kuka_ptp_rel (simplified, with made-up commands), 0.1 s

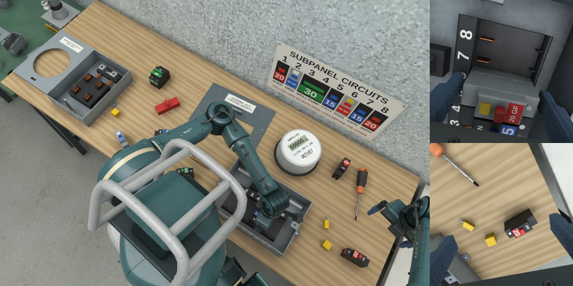R joints 119 48 -125 79 -69 82 26, 529 -345 1022, 0 0 -100, -3 -100 0, 110. L joints 80 1 -96 102 79 -86 27, 313 -82 880, 0 0 -100, -96 -27 0, 87. Torso joints 392. Base. Camera 26 -137 1977, 28 31 -91, 76 -65 1

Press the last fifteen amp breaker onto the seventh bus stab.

L: PTP_REL {A1 0.89, A2 0.22, A3 1.03, A4 0.48, A5 1.08, A6 -0.85, A7 0.04}
